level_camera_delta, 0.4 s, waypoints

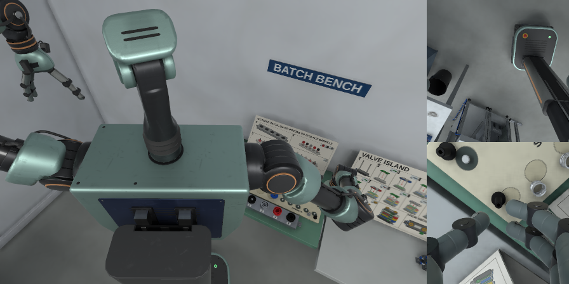R 546 1025 528, 0 100 0, -29 0 96, 15, tips 0 -16 145, 12 15 146, -12 15 146. L -481 436 576, 0 100 0, 100 0 0, 126, tips 0 75 145, 12 -74 147, -12 -74 147. Base. Camera 1882, 1 75 66, 100 -1 0

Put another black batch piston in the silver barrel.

R499526501500500500501t500500500i500500501m500500500 L500500500500500500500 B500500500
